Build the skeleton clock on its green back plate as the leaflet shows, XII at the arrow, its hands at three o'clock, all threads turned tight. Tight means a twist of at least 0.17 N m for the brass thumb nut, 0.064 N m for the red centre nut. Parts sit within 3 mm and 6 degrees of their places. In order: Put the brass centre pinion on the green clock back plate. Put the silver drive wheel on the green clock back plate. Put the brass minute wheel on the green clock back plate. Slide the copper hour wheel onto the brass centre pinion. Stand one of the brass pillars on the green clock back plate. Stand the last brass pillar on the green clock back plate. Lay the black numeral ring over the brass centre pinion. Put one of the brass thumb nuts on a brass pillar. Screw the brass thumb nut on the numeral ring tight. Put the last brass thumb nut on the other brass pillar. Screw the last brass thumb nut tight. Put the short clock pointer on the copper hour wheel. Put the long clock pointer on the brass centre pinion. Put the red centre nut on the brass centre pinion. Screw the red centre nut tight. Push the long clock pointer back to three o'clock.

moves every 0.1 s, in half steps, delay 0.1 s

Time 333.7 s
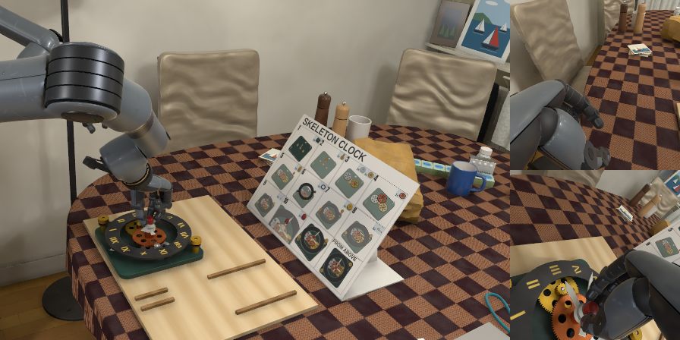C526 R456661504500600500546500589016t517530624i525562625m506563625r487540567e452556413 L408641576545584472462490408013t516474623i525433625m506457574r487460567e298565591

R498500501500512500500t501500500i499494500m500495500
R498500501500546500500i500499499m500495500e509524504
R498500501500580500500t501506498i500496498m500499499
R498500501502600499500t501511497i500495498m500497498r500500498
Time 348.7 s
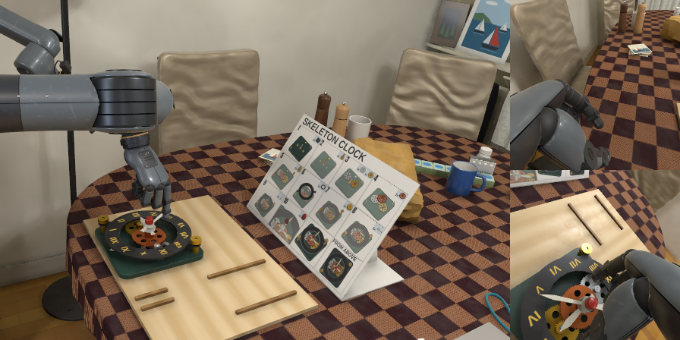C526 R454654508480597516573525436065t517492623i529602625m506544583r487540567e460569435 L408641576545584472461490408013t516474623i525433625m506457574r487460567e298565591

Rm500500497
hold
R498500501500498500500
R498500501501494502500
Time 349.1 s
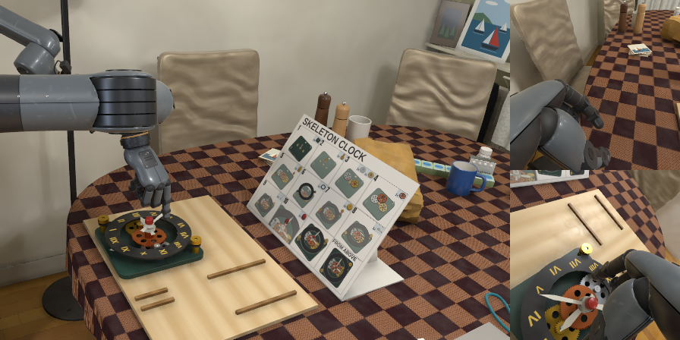C526 R454654508480597516573525436068t517488622i529601625m506544576r487540567e460569435 L408641576545584472461490408013t516474623i525433625m506457574r487460567e298565591

R499502503504488502500
R499504503508484505500
R499504503509478507500
R500504504510472508500
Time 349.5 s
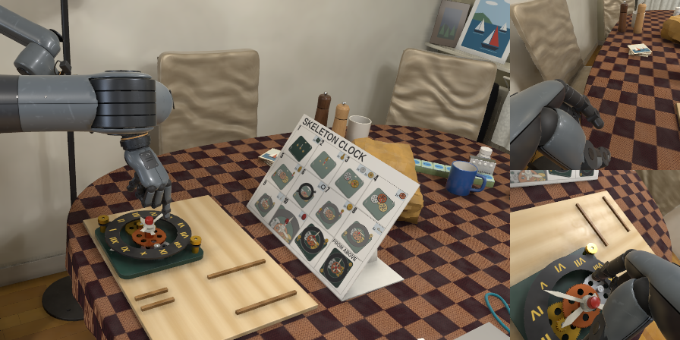C526 R454655508477596517577529443068t517488622i529601625m506544575r487540567e460569433 L408641577545584472461490408013t516474623i525433625m506457574r487460567e298565591

R500506507511468507500
R500508507512468509500
R500508507512468509500
R499506505512468509500
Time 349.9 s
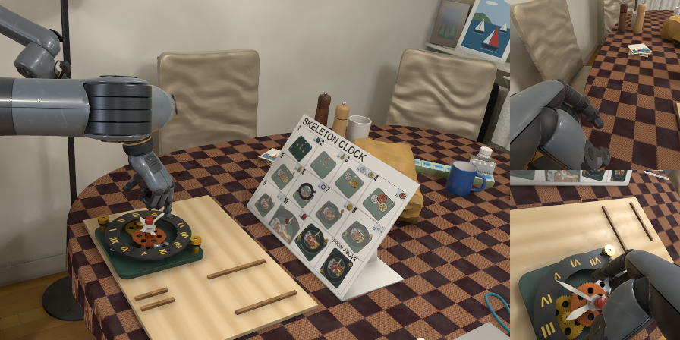C526 R454656510467593518586537464068t517488622i529601625m506544575r487540567e459570428 L408641576545584472461490408013t516474623i525433625m506457574r487460567e298565591

R499506505511468507500
R500506507511468507500
R500506507510472508500
R499506505510476508500
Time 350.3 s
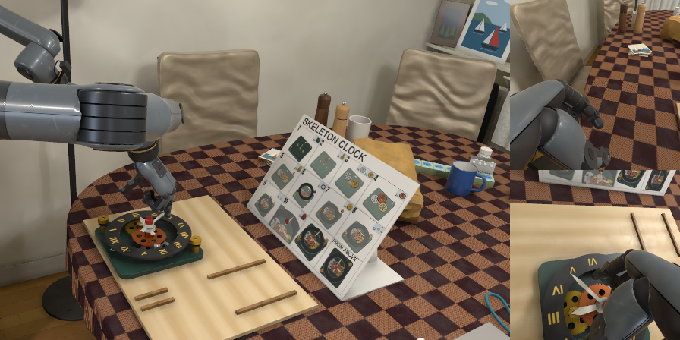C526 R453657511458589517589544489068t517488622i529601625m506544575r487540567e458571422 L408641576545584472461490408013t516474623i525433625m506457574r487460567e298565591

R499504505508482505500
R499502503505488504500
R499502503
R498506501
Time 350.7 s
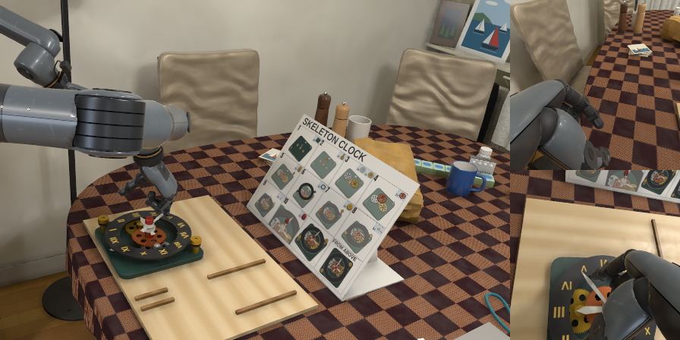C526 R453658512452586515587548505068t517488622i529601625m506544575r487540567e458572420 L408641576545584472461490408013t516474623i525433625m506457574r487460567e298565591

R492506502
R487504505e502496511
R479502508
R472500512
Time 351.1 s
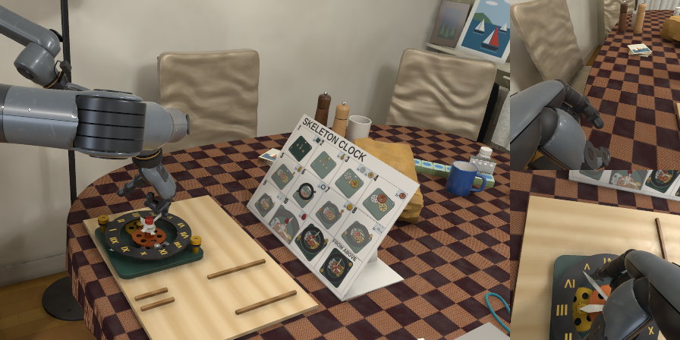C526 R451659513451586515587549505068t517488622i529601625m506544575r487540567e458572421 L408641576545585472461490408013t516474623i525433625m506457574r487460567e298565591

R464500510
R456500505
R452498498
R452498489
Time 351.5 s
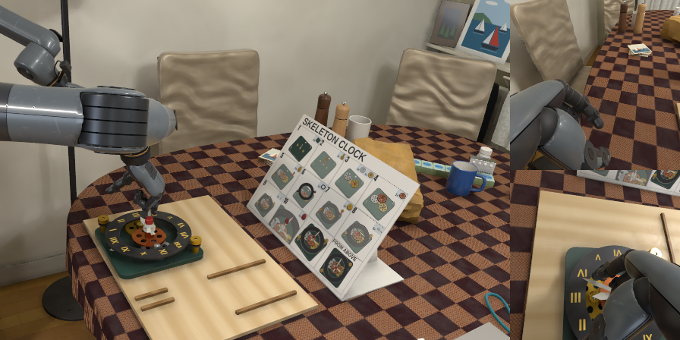C526 R444659515451586515587549505068t517488622i529601625m506544575r487540567e459572424 L408641576545584472461490408013t516474623i525433625m506457574r487460567e298565591

R454500481
R457500474
R465500467
R471500462
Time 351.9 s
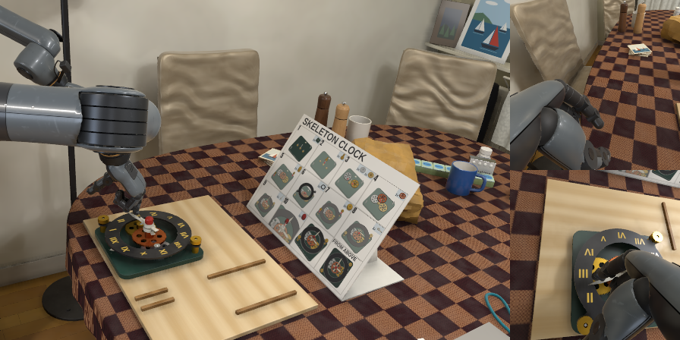C526 R434659511451586515587549505068t517488622i529601625m506544575r487540567e459572423 L408641576545584472461490408013t516474623i525433625m506457574r487460567e298565591

R476500456
R484500454
R493500456
R499500463
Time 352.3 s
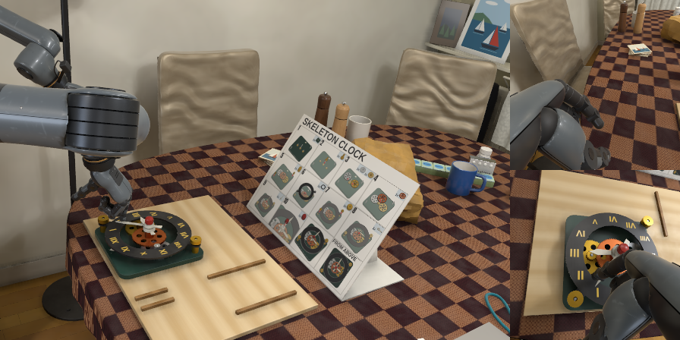C526 R429659502451586515587548505068t517488622i529601625m506544575r487540567e456570415 L408641576545584471461490408013t516474623i525433625m506457574r487460567e298565591

R503500473
R503500482
R502500487
R503500489
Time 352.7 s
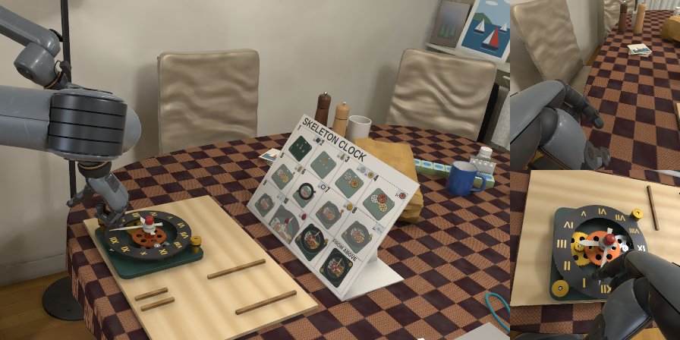C526 R429659496451586515587548505068t517488622i529601625m506544575r487540567e454569409 L408641576545584472461490408013t516474623i525433625m506457574r487460567e298565591

R504500491
R502500492
R501500497
R499498503
